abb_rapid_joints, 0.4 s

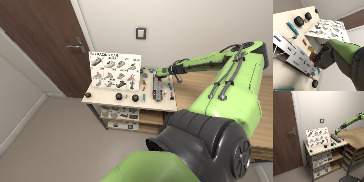R joints -44 96 85 13 45, 454 -553 137, 34 -36 -87, 73 69 0, 10, tips 15 30 124, 15 65 125, 7 44 63, -10 42 56. Torso joints 756. Base. Head -38 52. Camera 109 -47 704, 49 -38 -79, -61 -79 0
MoveAbsJ [-43.8,95.9,84.6,12.6,45.3], vmax, fine, tool0;
g_MoveTo 9.5;
Set_thumb [14.9,30.0,124.1];
Set_index [15.3,65.2,125.0];
Set_middle [6.6,43.9,63.0];
Set_ring [-10.1,42.1,55.9];
Set_torso [755.9];
Set_base [0.0,0.0,0.0];
Set_head [-37.9,52.1];

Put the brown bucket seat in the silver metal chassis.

MoveAbsJ [-43.9,95.8,84.7,12.4,45.2], vmax, fine, tool0;
g_MoveTo 0.0;
Set_thumb [16.8,49.6,117.4];
Set_index [18.2,47.2,119.2];
Set_middle [6.6,43.9,62.9];
Set_ring [-10.1,42.1,55.8];
Set_torso [729.0];
